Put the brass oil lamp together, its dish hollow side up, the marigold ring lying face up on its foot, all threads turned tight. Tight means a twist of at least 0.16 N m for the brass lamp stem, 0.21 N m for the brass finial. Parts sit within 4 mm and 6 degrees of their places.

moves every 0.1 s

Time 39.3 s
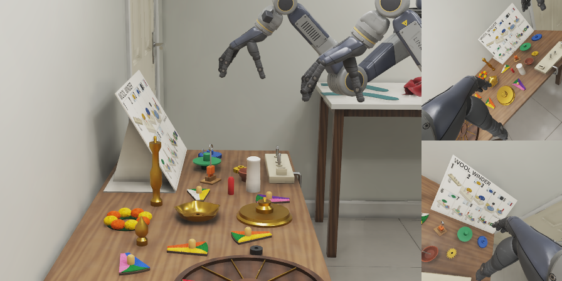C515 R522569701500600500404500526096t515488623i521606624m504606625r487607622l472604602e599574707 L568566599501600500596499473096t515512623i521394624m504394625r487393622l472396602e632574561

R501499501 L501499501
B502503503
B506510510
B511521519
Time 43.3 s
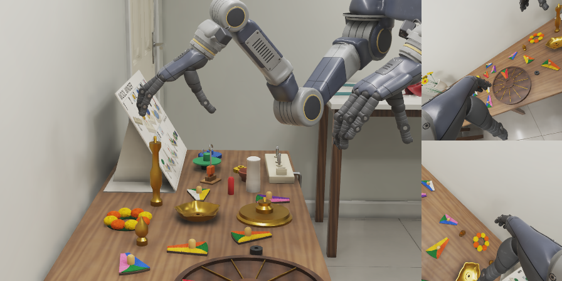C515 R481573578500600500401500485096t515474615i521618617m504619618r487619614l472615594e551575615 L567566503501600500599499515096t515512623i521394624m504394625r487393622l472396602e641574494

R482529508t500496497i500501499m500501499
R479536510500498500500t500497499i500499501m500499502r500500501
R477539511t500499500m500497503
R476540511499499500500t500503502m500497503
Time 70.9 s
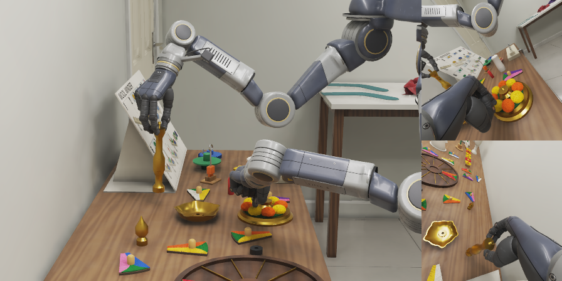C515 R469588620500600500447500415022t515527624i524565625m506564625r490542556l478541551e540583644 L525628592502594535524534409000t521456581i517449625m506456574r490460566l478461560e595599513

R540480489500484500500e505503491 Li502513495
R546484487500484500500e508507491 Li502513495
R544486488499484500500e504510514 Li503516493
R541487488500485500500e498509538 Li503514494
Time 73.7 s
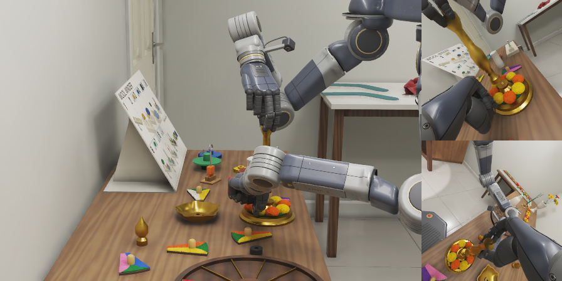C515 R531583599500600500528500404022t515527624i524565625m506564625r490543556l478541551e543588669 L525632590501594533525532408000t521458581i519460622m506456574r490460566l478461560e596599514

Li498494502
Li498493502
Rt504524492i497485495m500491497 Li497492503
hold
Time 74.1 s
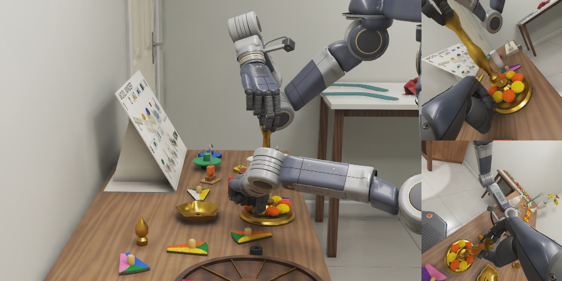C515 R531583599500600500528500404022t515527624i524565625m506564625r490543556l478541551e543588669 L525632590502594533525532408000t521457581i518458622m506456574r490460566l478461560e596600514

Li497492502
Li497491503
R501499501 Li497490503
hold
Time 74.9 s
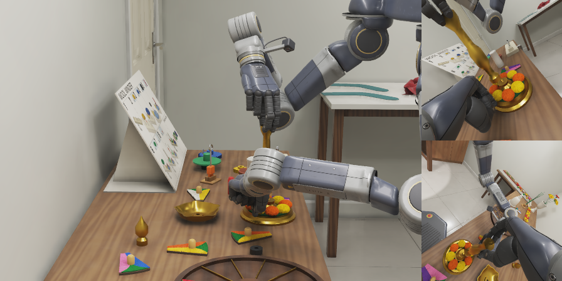C515 R531583599500600500528500404022t516527624i523565625m506563625r490543556l478541551e543588669 L525633590502594533525532408000t521456580i517453624m506456574r490460566l478461560e596600514

L502499504
R502498503e499499504 L502495503i496489502
R503498505e499498508 L502490503i496487503
R504498506e499497510 L502484502i497495501
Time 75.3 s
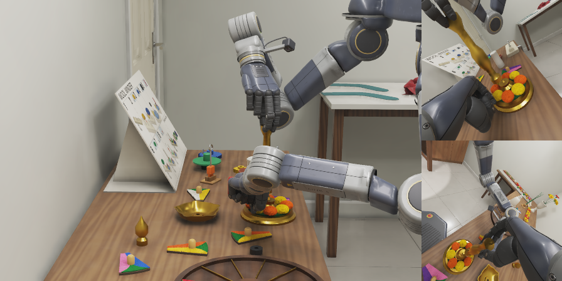C515 R531583600500600500528500404022t516527624i523565625m506563625r490543556l478541551e543588671 L525631590502594533525532408000t521456580i516445626m506456574r490460566l478461560e595599514

R505498506e499497510 L502481502501501500500i498499500
R505498505e499497509 L503486507502502499500i499504499
R503499504e499497508 L504492512503504498500i501508499
Re500498505 L504497515503505498500i501508499
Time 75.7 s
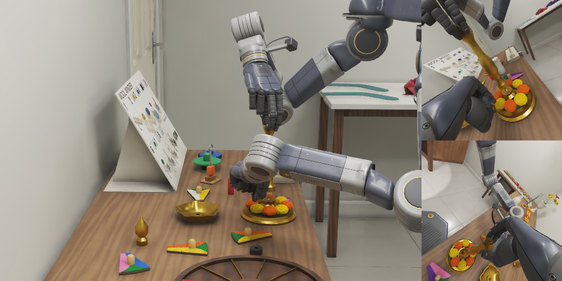C515 R533583602500600500528500404022t516527624i523565625m506563625r490543556l478541551e542587675 L526625593505593536522534409000t521456580i516446626m506456574r490460566l478461560e592598513

R501498501t502524492 L504501513503505498500
L504504508
L503506504i500501500
hold
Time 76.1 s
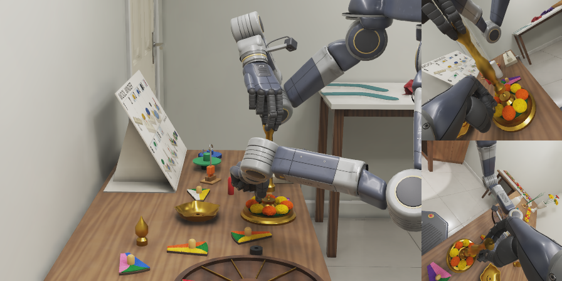C515 R533583602500600500528500404022t515527624i523565625m506563625r490543556l478541551e543587675 L527626597508592538519536409000t521456580i517453624m506456574r490460566l478461560e591598515

hold
hold
hold
L500500502500511501500
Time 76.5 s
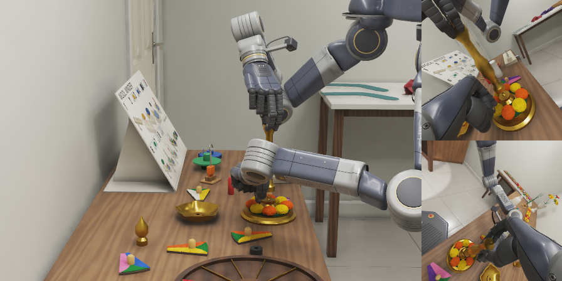C515 R533583602500600500528500404022t515527624i523565625m506563625r490543556l478541551e542587675 L527627597508592538519536409000t521456580i517452625m506456574r490460566l478461560e591598515

L499500505499520501500
L498499505500514500500
L500499503500505500500
hold
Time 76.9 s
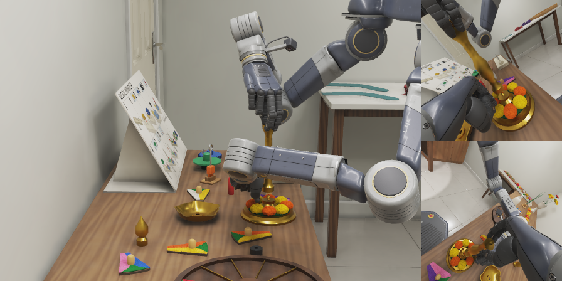C515 R532583602500600500528500404022t515527624i523565625m506563625r490543556l478541551e542587675 L526627598515592535500536407000t521456580i517452625m506456574r490460566l478461560e581594517

hold
L501499500
hold
hold
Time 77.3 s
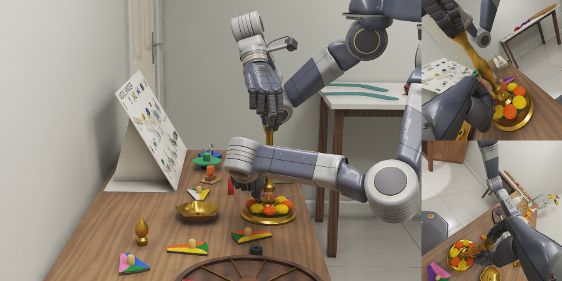C515 R533583602500600500528500404022t515527624i523565625m506563625r490543556l478541551e542587675 L527627598514592535500536407000t521456580i517452625m506456574r490460566l478461560e581594517

hold
L501501500
L502504500
L502506501
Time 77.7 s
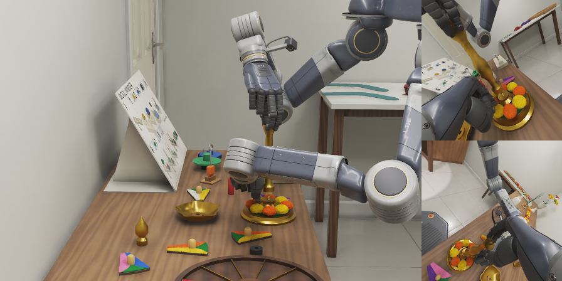C515 R533583602500600500528500404022t515527624i523565625m506563625r490543556l478541551e543587675 L527628598514592535500536407000t521456580i517452625m506456574r490460566l478461560e582595517

L501506501
L501508500
L501509500
hold
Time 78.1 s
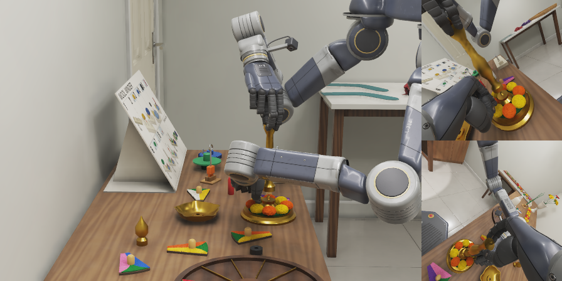C515 R533583602500600500528500404022t515527624i523565625m506563625r490543556l478541551e543587675 L527628598514592536500537407000t521456580i517452625m506456574r490460566l478461560e582595517

L501508501
hold
hold
R501499501e499499503
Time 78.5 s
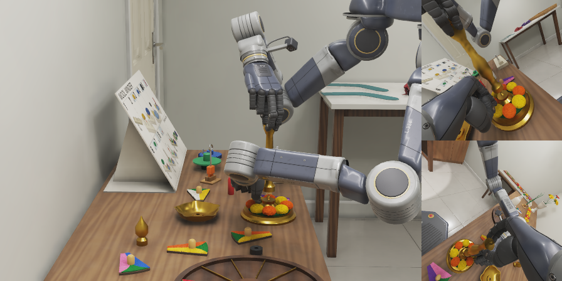C515 R533583602500600500528500404022t515527624i523565625m506563625r490543556l478541551e543587675 L527628598514592536500537407000t521456580i517452624m506456574r490460566l478461560e582595517

R501500501e498497506
R500501500e498496507
R500502500e500498508
R500503501e501498508 L501507501
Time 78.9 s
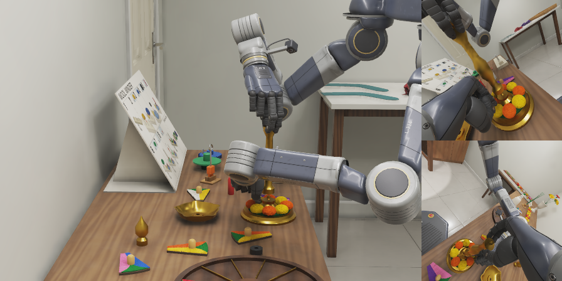C515 R533585602500600500528500404022t515527624i523565625m506563625r490543556l478541551e542586678 L527628598514592536500537407000t521456580i517452624m506456574r490460566l478461560e582595517

R501503501e500498508
R501502501e499497508 L501508501
R500502500e499497507
R500501500e500498504 L501508500
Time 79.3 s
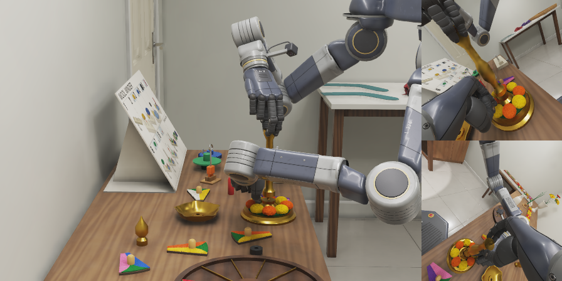C515 R533586602500600500528500404022t515527624i523565625m506563625r490543556l478541551e542584681 L527628598514592536500537407000t521456580i517453624m506456574r490460566l478461560e582595517

R500501501e501500502 Li500499500
R500501501e502503501
Re501502501
R501500501
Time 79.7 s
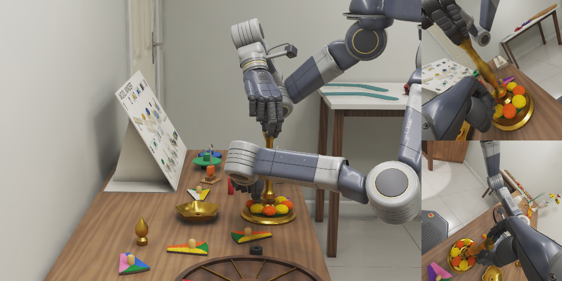C515 R533587602500600500528500404022t515527624i523565625m506563625r490543556l478541551e543585681 L527628598514592536500537407000t521456580i517452624m506456574r490460566l478461560e582595517

R501500501499500500500 Li500501500
hold
hold
R500498501500501500500t502525491i498483494 Li500500499
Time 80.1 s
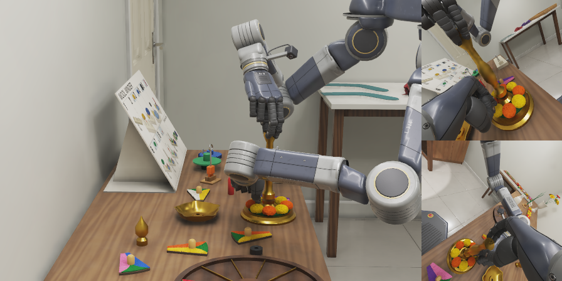C515 R533588602500600499528499404022t515528624i523565625m506564625r490543556l478541551e544586681 L527628598514592536500537407000t521456580i517452625m506456574r490460566l478461560e582595517

R500499501500503500500t503526490m500489495
R501499501500506500500t503527490i498482494
R501498501501513500500 Li500500501
R501499501501530500500 Li500502500
